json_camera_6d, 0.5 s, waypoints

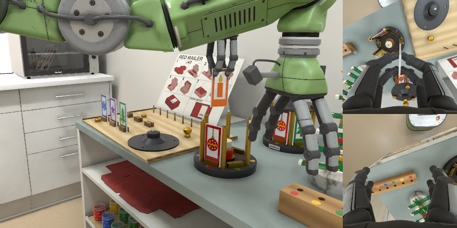R 193 55 501, -1 97 25, -33 -24 91, 126, tips 18 -74 147, 18 74 147, -18 74 147, -18 -74 147. L 138 -120 842, -1 97 25, -27 -24 93, 0, tips 18 7 146, 18 -7 146, -18 -7 146, -18 7 147. Base. Camera 353, 1 -97 -25
{"right": {"position": [0.193, 0.055, 0.501], "rotation": [-0.944, 0.074, -0.322, -0.330, -0.240, 0.913], "gripper": 0.126, "thumb": [0.018, -0.074, 0.147], "index": [0.018, 0.074, 0.147], "middle": [-0.018, 0.074, 0.147], "ring": [-0.018, -0.074, 0.147]}, "left": {"position": [0.138, -0.120, 0.842], "rotation": [-0.962, 0.057, -0.267, -0.273, -0.245, 0.931], "gripper": 0.000, "thumb": [0.018, 0.007, 0.146], "index": [0.018, -0.007, 0.146], "middle": [-0.018, -0.007, 0.146], "ring": [-0.018, 0.007, 0.147]}, "base": [0.000, 0.000, 0.000]}

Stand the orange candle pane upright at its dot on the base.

{"right": {"position": [0.193, 0.055, 0.501], "rotation": [-0.944, 0.073, -0.322, -0.330, -0.239, 0.913], "gripper": 0.126, "thumb": [0.018, -0.074, 0.147], "index": [0.018, 0.074, 0.147], "middle": [-0.018, 0.074, 0.147], "ring": [-0.018, -0.074, 0.147]}, "left": {"position": [0.135, -0.041, 0.865], "rotation": [-0.958, 0.074, -0.277, -0.287, -0.245, 0.926], "gripper": 0.000, "thumb": [0.018, -0.006, 0.140], "index": [0.018, 0.012, 0.137], "middle": [-0.018, 0.012, 0.136], "ring": [-0.018, -0.014, 0.135]}, "base": [0.000, 0.000, 0.000]}
